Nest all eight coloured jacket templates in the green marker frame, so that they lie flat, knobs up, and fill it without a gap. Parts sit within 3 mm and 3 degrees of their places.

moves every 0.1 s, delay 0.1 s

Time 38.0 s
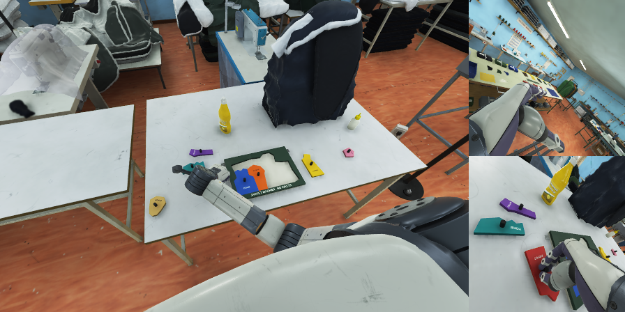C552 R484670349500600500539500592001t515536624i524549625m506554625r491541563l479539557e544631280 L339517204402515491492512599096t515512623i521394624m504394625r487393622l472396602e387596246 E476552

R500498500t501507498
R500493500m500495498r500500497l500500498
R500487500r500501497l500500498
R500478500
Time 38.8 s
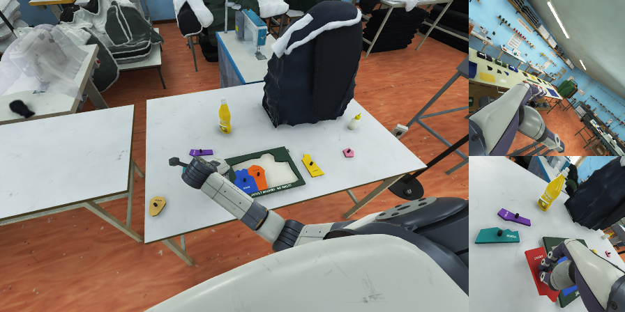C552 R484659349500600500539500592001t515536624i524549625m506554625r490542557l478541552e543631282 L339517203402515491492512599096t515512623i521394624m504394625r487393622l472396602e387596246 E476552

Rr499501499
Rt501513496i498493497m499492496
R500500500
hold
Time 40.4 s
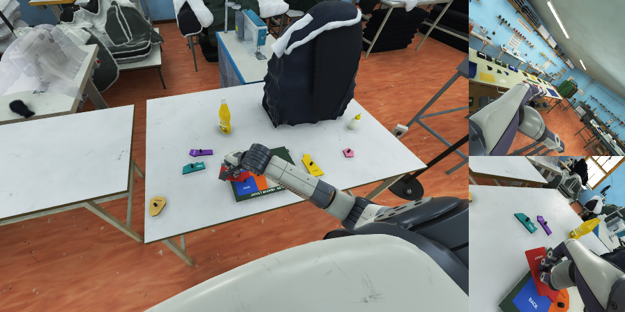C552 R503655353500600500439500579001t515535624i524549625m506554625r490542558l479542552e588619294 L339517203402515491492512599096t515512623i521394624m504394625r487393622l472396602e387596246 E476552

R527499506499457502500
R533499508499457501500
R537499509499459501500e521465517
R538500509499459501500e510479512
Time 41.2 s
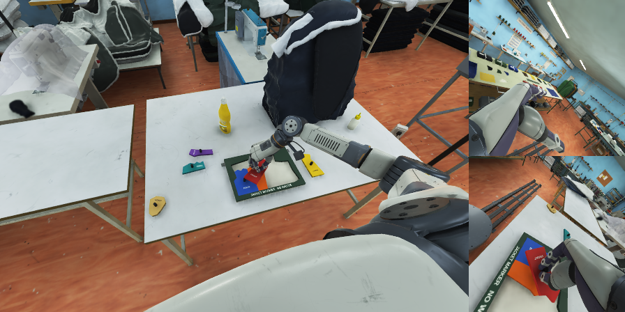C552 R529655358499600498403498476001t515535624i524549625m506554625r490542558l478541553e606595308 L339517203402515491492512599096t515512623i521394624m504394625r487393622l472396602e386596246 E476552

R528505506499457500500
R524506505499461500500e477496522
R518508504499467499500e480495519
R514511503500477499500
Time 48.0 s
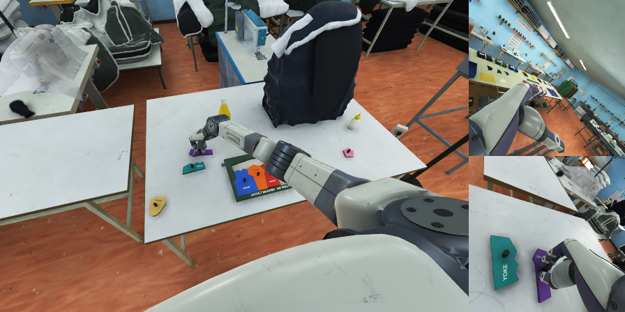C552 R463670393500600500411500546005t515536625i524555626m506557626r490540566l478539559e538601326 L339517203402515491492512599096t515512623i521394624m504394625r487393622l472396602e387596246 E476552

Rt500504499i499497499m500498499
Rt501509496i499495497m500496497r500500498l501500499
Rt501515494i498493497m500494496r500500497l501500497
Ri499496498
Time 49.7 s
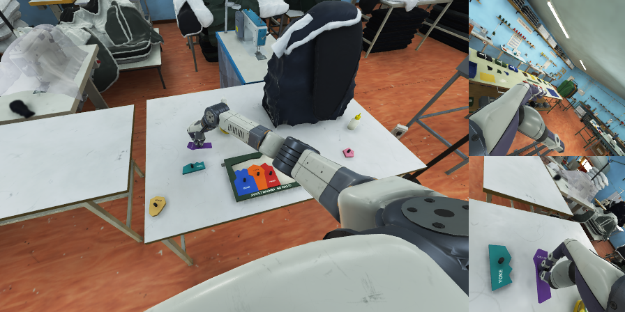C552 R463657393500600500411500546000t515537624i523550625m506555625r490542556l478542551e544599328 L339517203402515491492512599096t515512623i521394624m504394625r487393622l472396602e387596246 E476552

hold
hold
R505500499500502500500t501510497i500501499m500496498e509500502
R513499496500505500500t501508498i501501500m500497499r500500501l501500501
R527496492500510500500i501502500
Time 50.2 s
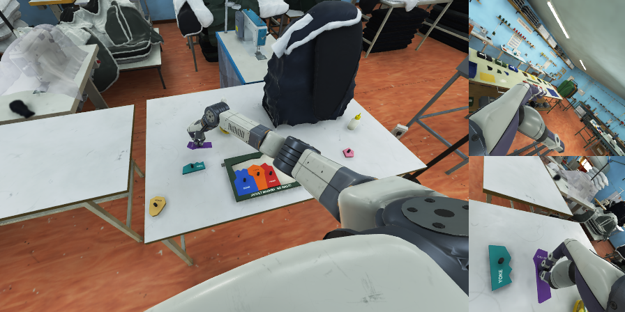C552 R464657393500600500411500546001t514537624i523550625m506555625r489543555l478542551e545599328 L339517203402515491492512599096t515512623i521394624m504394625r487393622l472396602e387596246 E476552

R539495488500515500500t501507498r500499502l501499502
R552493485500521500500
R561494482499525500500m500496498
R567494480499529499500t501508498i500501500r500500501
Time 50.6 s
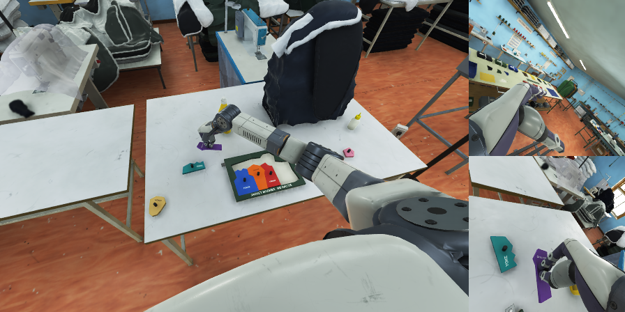C552 R478655389500600500422500562001t514537625i524550626m506556626r490542557l478541552e562603325 L339517203402515491492512599096t515512623i521394624m504394625r487393622l472396602e387595246 E476552

R568495479499530499500
R567496479500527500500
R568498480500524500500
R568500480499522500500
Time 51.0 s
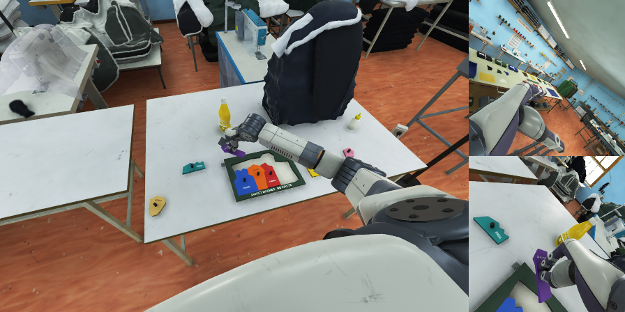C552 R504653381501600500451500587001t514537625i524550626m506556625r490542558l479541553e586605314 L339517203402515491492512599096t515512623i521394624m504394625r487393622l472396602e387595246 E476552

R569503480499522499500
R569506479499523499500
R567509480499524500500
R562510481499523500500
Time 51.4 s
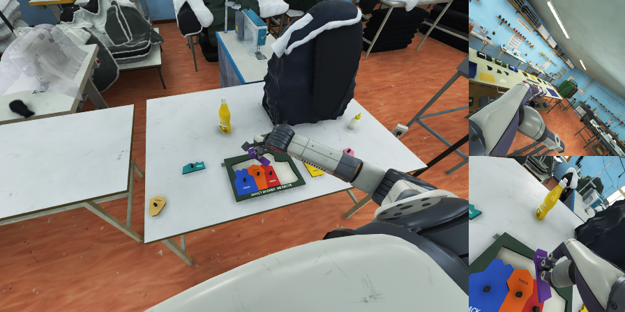C552 R531653373501600499480501598001t514537625i524550626m506556625r490542558l479541553e605601302 L339517203402515491493512599096t515512623i521394624m504394625r487393622l472396602e386596246 E476552

R555511484500521499500e528480478
R541513488500516499500
R527517492500510500500t502507498m500497499l500500501
R514518495499505500500t502506498r500499501
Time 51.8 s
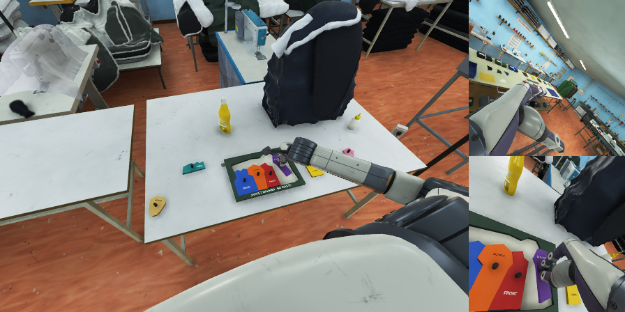C552 R553658367500600499508501600001t514537625i524550626m506556625r490542558l479541553e617594293 L339517204402515491492512599096t515512623i521394624m504394625r487393622l472396602e387596246 E476552

R507515498
R501509500r500499501l501500501
R500504500r500500501
hold
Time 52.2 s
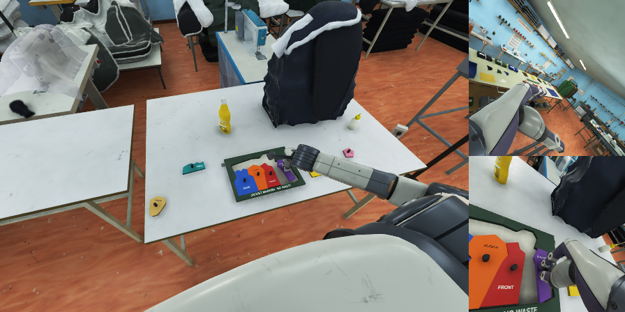C552 R557664365500600498513502599001t515537625i524550626m506556626r490541559l478541554e618595291 L339517204402515491492512599096t515512623i521394624m504394625r487393622l472396602e387596246 E476552

hold
R500502500500501500500
R500504501
R499506501
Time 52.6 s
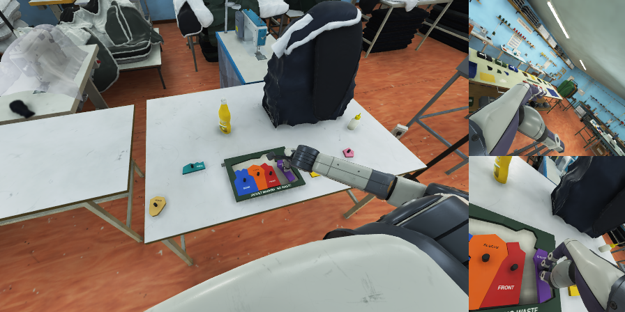C552 R557665366500600498513502599001t515537625i524550626m506556626r490541560l479541554e618595291 L339517204402515491492512599096t515512623i521394624m504394625r487393622l472396602e387596246 E476552

R500506501
R501506500
R502504500
R504502500
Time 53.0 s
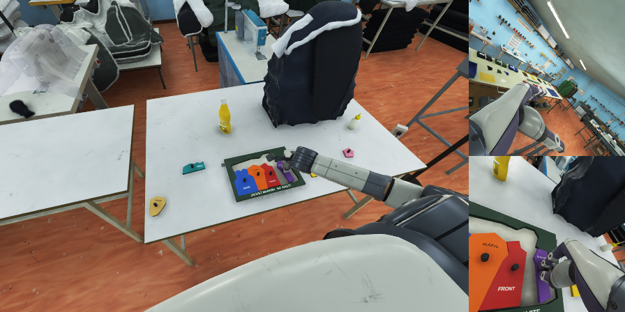C552 R557667366500600498513501599001t515537625i524550626m506556626r490541560l479541554e617597290 L339517203402515491492512599096t515512623i521394624m504394625r487393622l472396602e387596246 E476552

R506501501
R508500502
R509500502
R509500502
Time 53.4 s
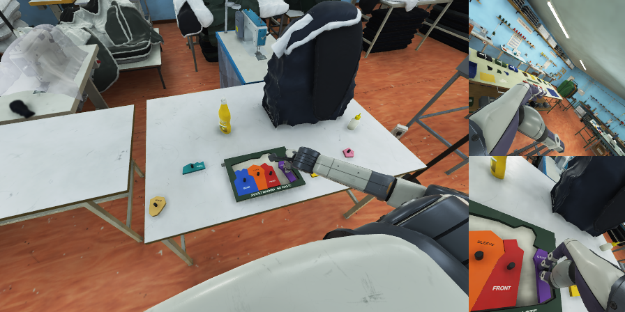C552 R560667366500600498513502599001t515537625i524550626m506556626r490541560l479541554e618596290 L339517203402515491492512599096t515512623i521394624m504394625r487393622l472396602e387596246 E476552

R509500502
R507500501
R505500501
R503501501
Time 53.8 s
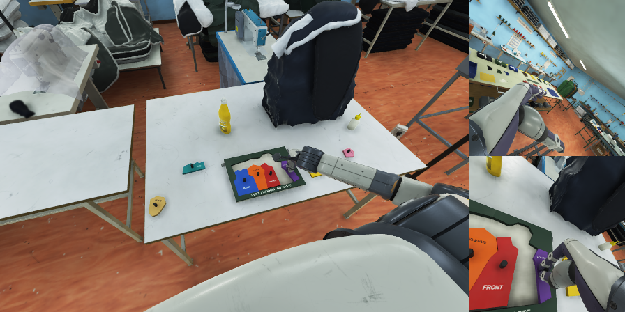C552 R563667367500600498513501599001t515537625i524550626m506556626r490541560l479541554e619594290 L339517203402515491492512599096t515512623i521394624m504394625r487393622l472396602e387596246 E476552

R501502501
R500502500
R500502500t500507498
Rt501508498i500502500m500497498
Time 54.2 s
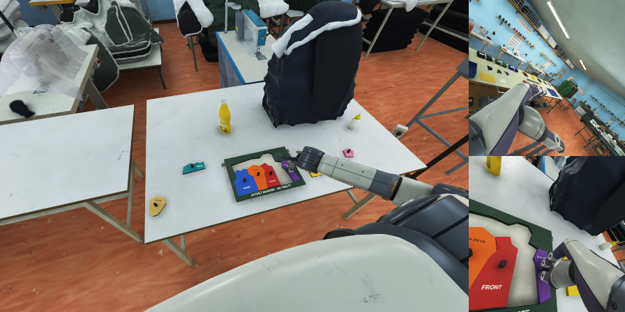C552 R563668367500600498513501599001t515536625i524550625m506555625r490541560l479541554e619594290 L339517204402515491492512599096t515512623i521394624m504394625r487393622l472396602e387596246 E476552

Rt501507498
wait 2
Rt500504499i500501500m500498499
R500500500t500500501i500501500m500499500
Rt500498500i500502501m500502500
R500498500t500496500i501506502m500505500
R500494500t501490499i500515501m500511500r500500501l500499501
R502486501t501484499i500521498m500519500r500499503
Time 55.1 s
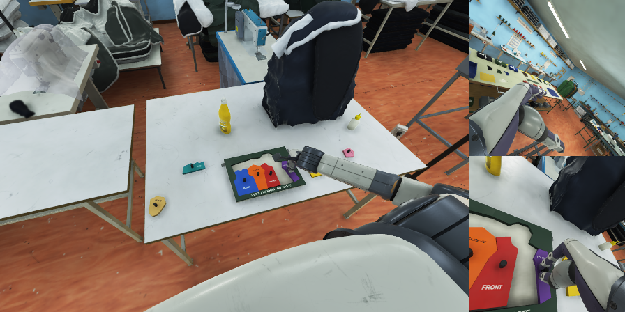C552 R563668367500600498513502599005t515534625i523551626m507558625r490541560l479541554e619594290 L339517204402515491492512599096t515512623i521394624m504394625r487393622l472396602e387596246 E476552

R507476502t500489499i499519499m500512500r500498503l500500502
R516468505t500495500i500511499m500505500r500499503l500500502
R536474511500501500500i500503500r500500502e521454506
R552486517r500500502l500500502
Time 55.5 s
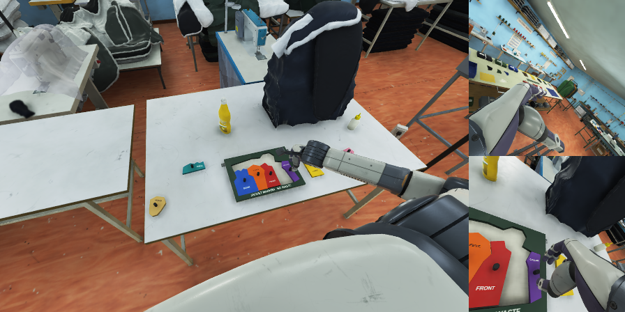C552 R566660368500600499513501599037t515521624i523573626m507573625r490540563l478540556e623587291 L339517204402515491492512599096t515512623i521394624m504394625r487393622l472396602e387596246 E476552

R555500518501501500500r500500502
R545508515
R529513509l501500501
R515513504
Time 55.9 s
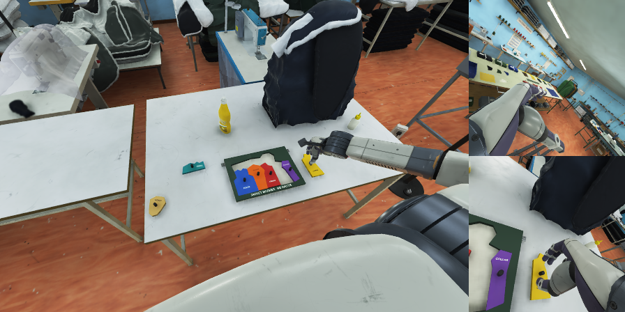C552 R585657374500600499515501599036t515521625i523572625m507572625r490540566l478540558e629571292 L339517203402515491492512599096t515512623i521394624m504394625r487393622l472396602e386595246 E476552

R504509501
Rl500499501
hold
hold
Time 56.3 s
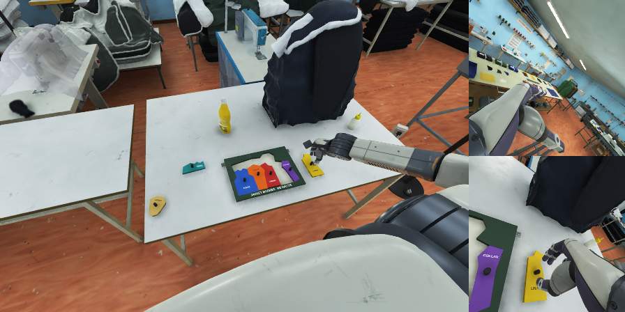C552 R589661375500600500515500599036t515521625i523572625m507572625r490540566l479540559e628573292 L339517203402515491492512599096t515512623i521394624m504394625r487393622l472396602e387595246 E476552

R500506501t500506500i500496500m500495500
R500512501501500500500
R499518501t500506500i500496500m500495500
R499519501t500505500i500496500m500495500
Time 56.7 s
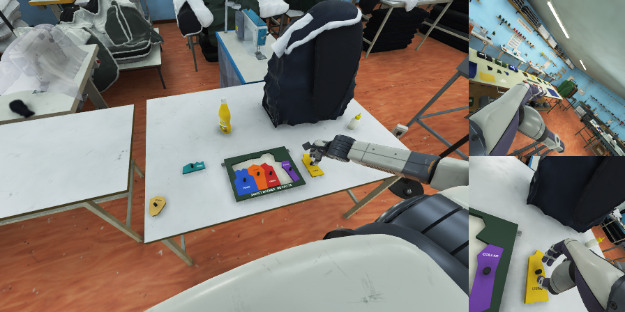C552 R589664376500600500515500599027t515526625i523569625m507568625r490540566l479539560e628575291 L339517204402515491492512599096t515512623i521394624m504394625r487393622l472396602e387596246 E476552

R499517501t500505500i501496500m500495500
R500512500t500505500i500496500m500495500
Rt500505500i500496500m500495500
Rt499505500i500496500m500495500
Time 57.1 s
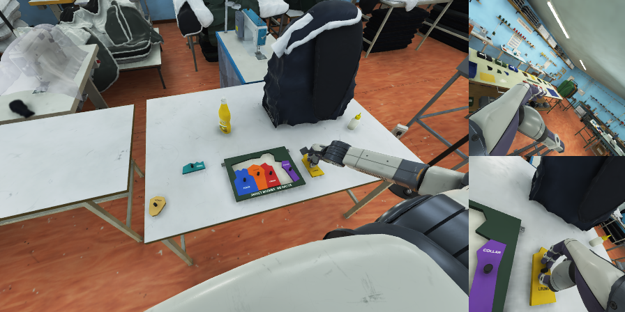C552 R589669376500600500515500599016t515532625i524564625m507562625r490540566l479539560e626582290 L339517204402515491492512599096t515512623i521394624m504394625r487393622l472396602e387595246 E476552

Rt499505500i500496500m500495500
R500501500t500505500i500495500m500495500
Rt500506500i500495500m500499500
Rt500506499i500495500
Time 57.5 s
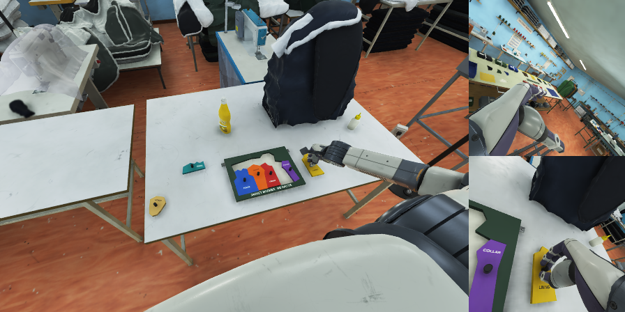C552 R589669376500600500515500599006t515537625i524559625m507557626r490540566l479539560e626582290 L339517203402515491492512599096t515512623i521394624m504394625r487393622l472396602e387596246 E476552

Rt500501499i500495500
Ri500495500
Rt500507498i500499499m499496498
Rt501513496i499498498m499494497r500500498l500500498
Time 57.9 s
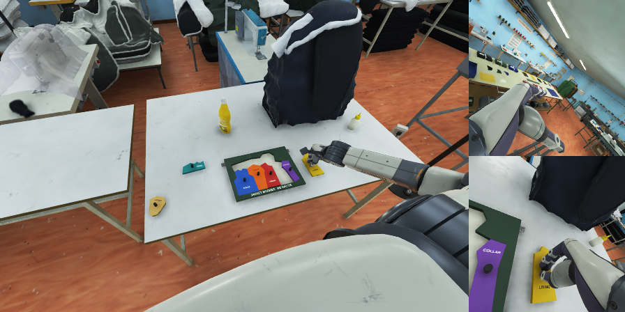C552 R589669376500600500515500599004t515537625i524554626m507558626r490540566l479539560e626582290 L339517204402515491492512599096t515512623i521394624m504394625r487393622l472396602e387596246 E476552

Rt502519495i498496498m499492497r500500497l501500497
R500500500i498494498
R500497500t502515495r500500497l501501497
R500493500t501514494i499493497m500490495r500500497
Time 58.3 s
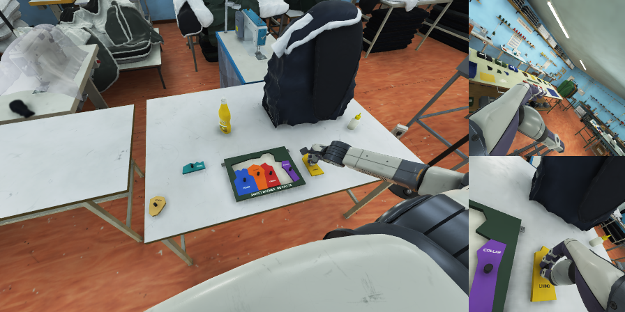C552 R589669376500600500515500599001t515541625i523555625m506559626r490540563l479539557e626582290 L339517204402515491492512599096t515512623i521394624m504394625r487393622l472396602e387596246 E476552

R500485501l500500498
R500479501r500500497l500500498
R500476500
R500476499i499495498m500491496r500501497l500501498
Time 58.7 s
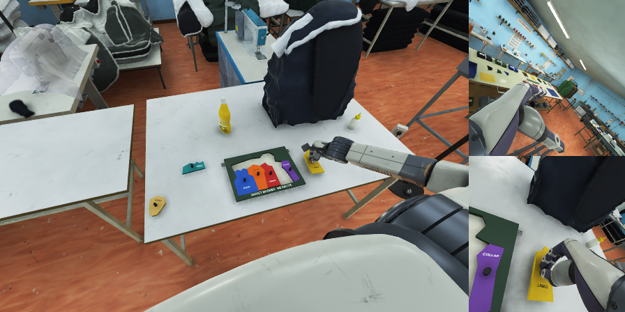C552 R589663376500600501515499599000t516541624i524554625m506558626r490540560l479540554e627578290 L339517203402515491492512599096t515512623i521394624m504394625r487393622l472396602e387595246 E476552

R500480500
R500488500
Rt500515495r500501499l500501498
R500498500
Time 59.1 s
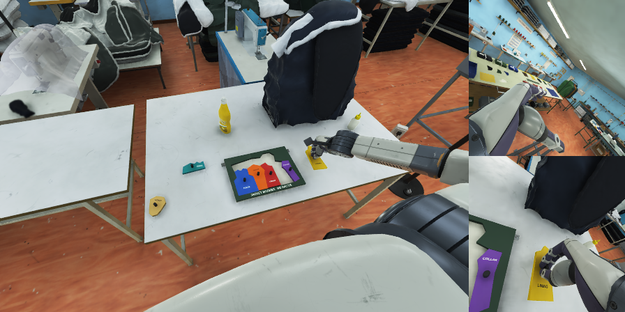C552 R589657376500600501515499599000t516541624i524554625m507558626r490541558l478541552e629570292 L339517203402515491492512599096t515512623i521394624m504394625r487393622l472396602e387595246 E476552

hold
Rr499501499
hold
R497499499
R493498497500499500500
R483497494501498500500
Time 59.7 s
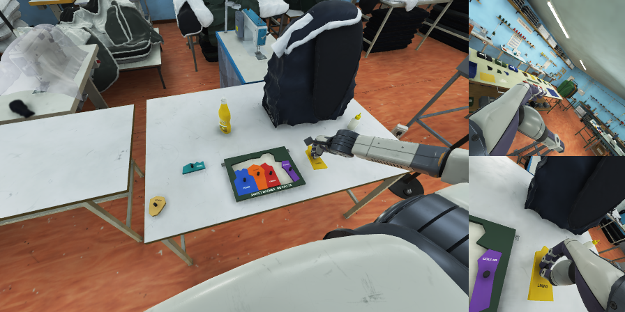C552 R588656376500600500515500599000t516541625i524554625m507558626r490542556l478541551e629569292 L339517203402515491492512599096t515512623i521394624m504394625r487393622l472396602e387595246 E476552

R471496490503497499500
R458495485504496499500
R447495480505495499500e491529496
R443498479505495499500t499514494i498496498r500501499
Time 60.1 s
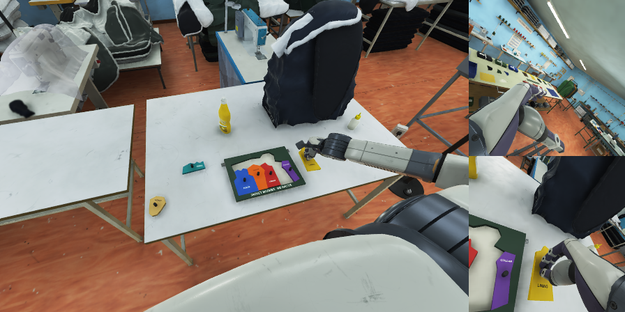C552 R578655372501600504511496599000t516541625i524554625m507558626r490542556l478541551e628574291 L339517204402515491492512599096t515512623i521394624m504394625r487393622l472396602e386595246 E476552

R446502481504496499500
R457508485503496499500
R470514489
R483517493502498500500
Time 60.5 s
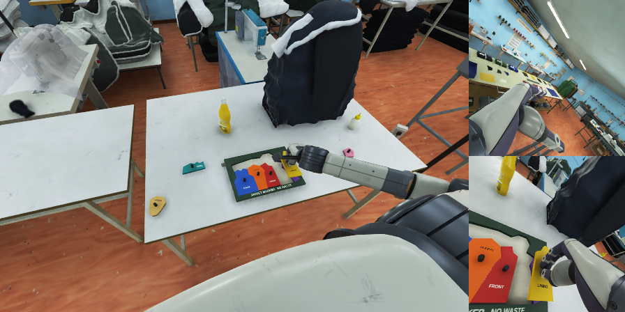C552 R558656365502600509505491599000t516541624i524554624m507558626r490543556l478541551e622589289 L339517204402515491492512599096t515512623i521394624m504394625r487393622l472396602e387596246 E476552

R493516497
R498512498
hold
hold
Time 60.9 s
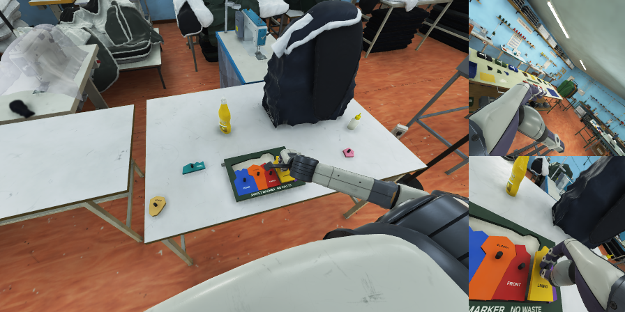C552 R553662363502599511503489599000t516541624i524554624m507558626r490543556l478541551e619596287 L339517204402515491492512599096t515512623i521394624m504394625r487393622l472396602e387596246 E476552

hold
R500501501499500500500
R500503501
R499506501499500500500
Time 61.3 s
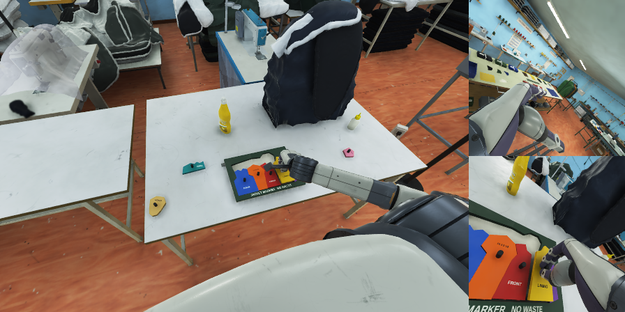C552 R553663363502599511503489599000t516541624i524554624m507558626r490543556l478541551e618596287 L339517203402515491492512599096t515512623i521394624m504394625r487393622l472396602e387596246 E476552

R500507501
R500506500t498514495
R500503500
R500502498
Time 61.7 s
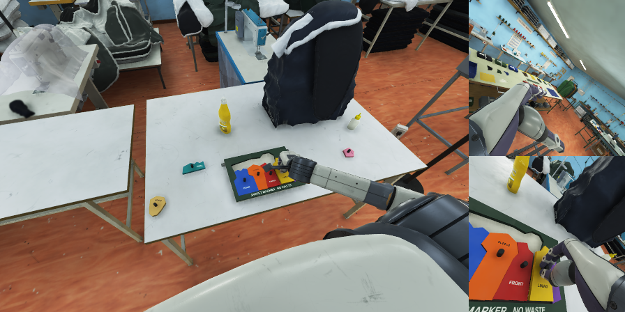C552 R553665363502599510503490599000t515541624i523554624m507558626r490543556l478541551e617598287 L339517204402515491492512599096t515512623i521394624m504394625r487393622l472396602e387596246 E476552

R501501498
R501500497
R501500498
R500501499498500499500
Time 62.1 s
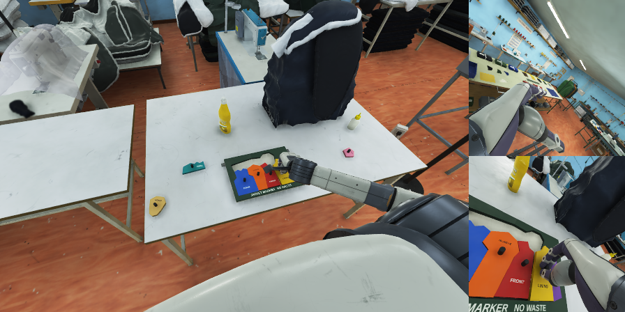C552 R553665362502599510503490599000t515541624i523554624m507558626r490543556l478541551e618598286 L339517203402515491492512599096t515512623i521394624m504394625r487393622l472396602e387596246 E476552

R500503500496500499500
R499504501494500499500
R500504502494500498500
R500504502494500498500
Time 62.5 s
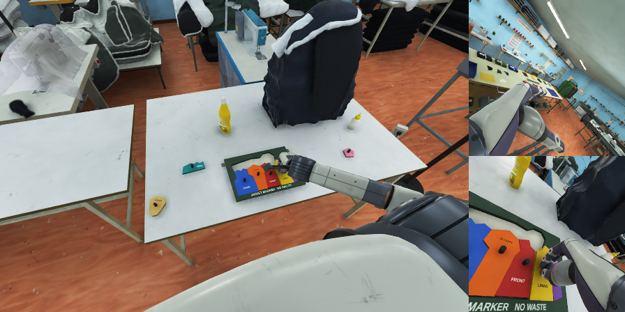C552 R553667363503600504503496600000t515541624i524555625m507559626r490543556l478541551e617598288 L339517203402515491492512599096t515512623i521394624m504394625r487393622l472396602e387596246 E476552

R499503502495500499500
R499502501497500499500
R500501501
R500501500
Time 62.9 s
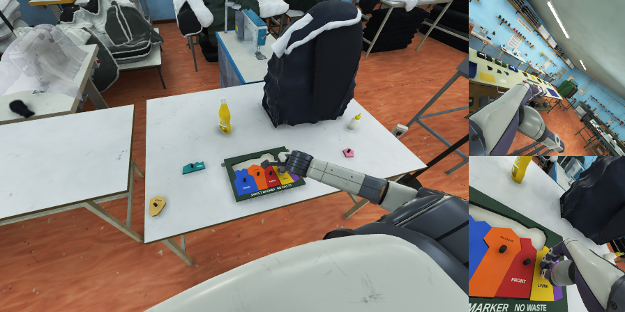C552 R553668363505600499503501600000t515541624i524554624m507559626r490543556l478541551e615599290 L339517203402515491492512599096t515512623i521394624m504394625r487393622l472396602e387596246 E476552

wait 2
Rt499507498i500498500m499495498
Rt501500500i500499500m500499500
R500500500t500498500i500502500m500502500
R500498500t500496500i500505500m501504500
R500494500t499487499i501512500m500510499r500499502l500499501
R499487500t500482500i501519500m500517499r501497503l501498505
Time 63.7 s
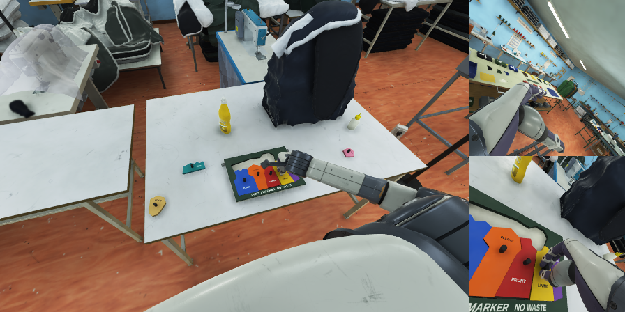C552 R553668363506600499503501600005t515539625i524557625m507561626r490543556l478541551e615599290 L339517204402515491492512599096t515512623i521394624m504394625r487393622l472396602e387596246 E476552

R495477499i500514500m500511499r500498506l500499504e505489507
R487470496500498500500t500492500i499506500m500504500r500499504l500499503
R468472491500495501500m500498500l500499505
R450481485499491501500r500500502
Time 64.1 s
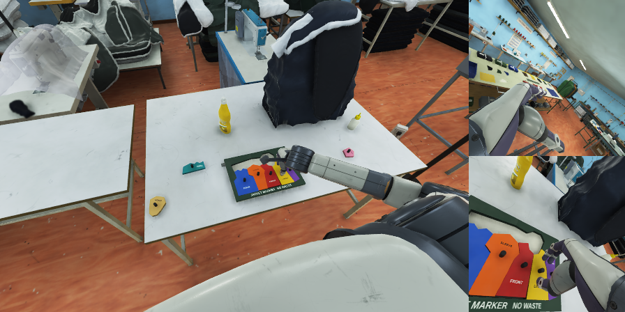C552 R551659362505600499502501600037t515522625i524573625m507574625r490540561l478540555e616596292 L339517204402515491492512599096t515512623i521394624m504394625r487393622l472396602e387596246 E476552

R438487483500489501500r500500502
R436490482500489500500r500500502
R436491482500489501500r500500502
R435491481500489501500r500500502e457526514
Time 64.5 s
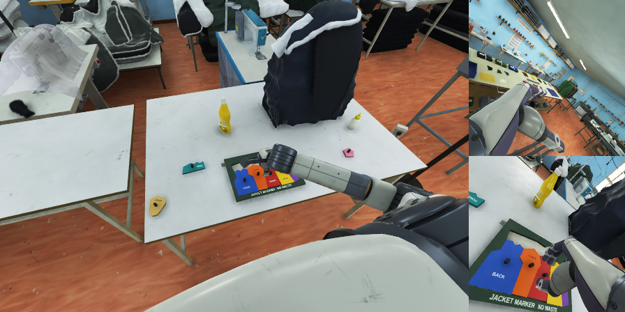C552 R529653356505600500489501599036t515521624i524572625m507573625r490540563l478539559e606605296 L339517204402515491492512599096t515512623i521394624m504394625r487393622l472396602e387596246 E476552

R435493481500489501500r500500502e455523514
R435495481500489501500e452521513
R435497481500489501500e450518510
R435498481500489501500e449516509
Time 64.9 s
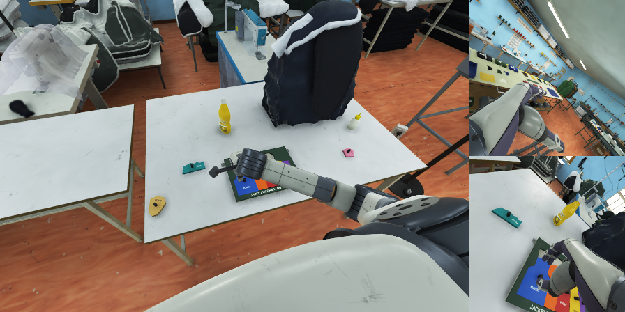C552 R503650348504600500474501597036t515521624i524572625m507573625r490540566l478539559e588615301 L339517203402515491492512599096t515512623i521394624m504394625r487393622l472396602e387596246 E476552

R435501481500489501500e448513507
R436503481499489501500e449510505
R435504481499489501500e448507503
R435506481500489501500e449504502
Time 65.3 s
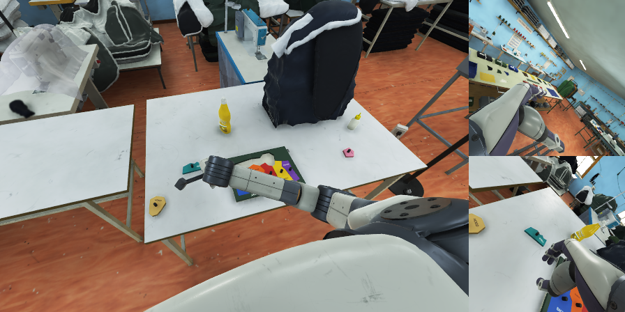C552 R478650341503600500460501592036t515521624i524572625m507573625r490540566l478539559e567620304 L339517204402515491492512599096t515512623i521394624m504394625r487393622l472396602e387596246 E476552

R435508481500489502500
R435509481500489502500
R436509482500489501500
R440509483500489501500
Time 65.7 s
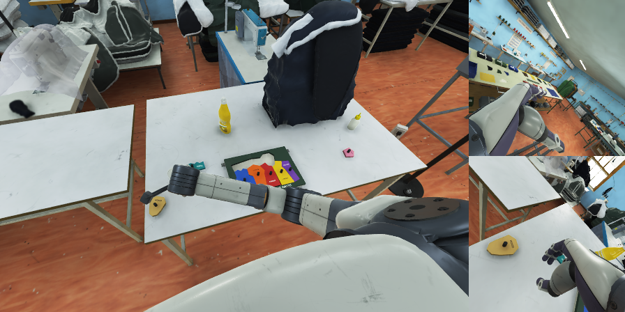C552 R452653333501600500446501584036t515521624i524572625m507573625r490540566l478539559e546621304 L339517204402515491492512599096t515512623i521394624m504394625r487393622l472396602e387596246 E476552

R448510485500491501500
R459513487499492501500e469493497
R475514492e482494501
R489513497500498501500e494496503
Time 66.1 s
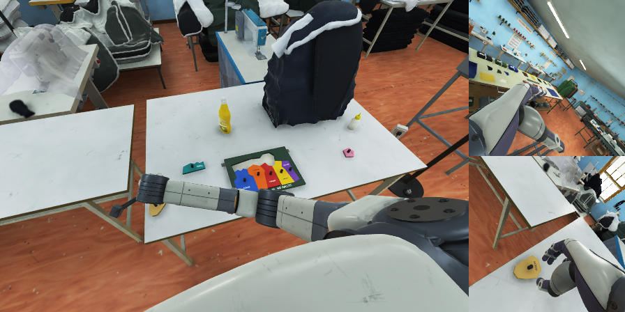C552 R431657327501600500436501577036t515521624i524572625m507573625r490540566l478539559e529619302 L339517204402515491492512599096t515512623i521394624m504394625r487393622l472396602e387596246 E476552

R497508500e500498502
hold
hold
hold
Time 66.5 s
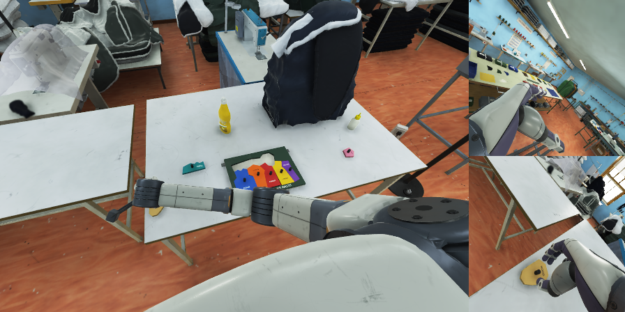C552 R427661326500600500434500575036t515521624i524572625m507573625r490540566l478539559e527618303 L339517204402515491492512599096t515512623i521394624m504394625r487393622l472396602e387596246 E476552

R500506501t500505500i500497500m500495500
R500512502500500501500
R500518501t500505500i500497500m500495500
R499519500t500504500i500497500m500495500
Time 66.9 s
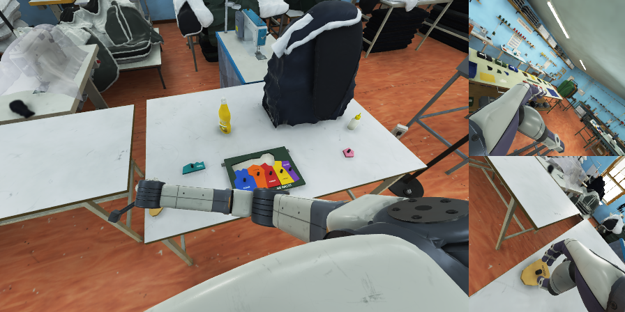C552 R427664326500600500434500575028t515525624i524570625m507568625r490540566l478539559e527618302 L339517204402515491492512599096t515512623i521394624m504394625r487393622l472396602e387596246 E476552

R499516500t500504500i500497500m500495500e499500500
R500511500t500504500i500497500m500495500e499498504
R500505501t500504500i500497500m500495500e500498504
Rt500504500i500497500m500495500e500499501
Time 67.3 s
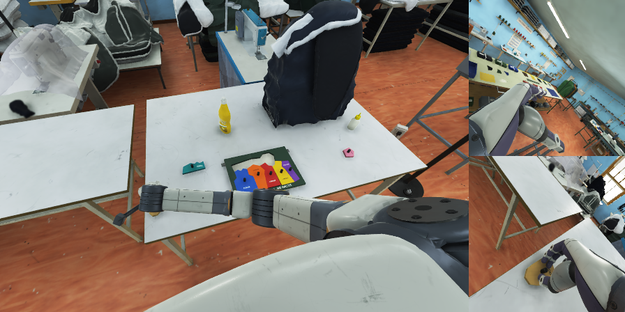C552 R427669326500600500434500575019t515530624i524566625m507562625r490540566l478539559e527618302 L339517204402515491492512599096t515512623i521394624m504394625r487393622l472396602e387596246 E476552

Rt500504500i500497500m500495500
Rt500504500i500497501m500495500
Rt500504500i500497501m500495500
Rt500505500i500496500m500499500
